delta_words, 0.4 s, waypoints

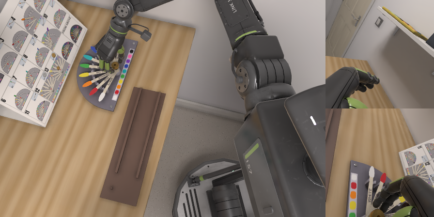R -178 972 558, 1 100 0, -69 1 -72, 30, tips 15 24 124, 24 70 125, 7 70 125, -10 40 66, -22 39 59. L -167 623 -102, -80 35 48, 51 -3 86, 96, tips 15 12 123, 21 -106 124, 4 -106 125, -13 -107 122, -28 -104 102. Base. Camera 1035, -1 93 37, 100 1 0

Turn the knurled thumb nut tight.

R left 1 away 2 ccw 47 close 7t500503500i500496500m500496500r500500500l500500499 L left 1
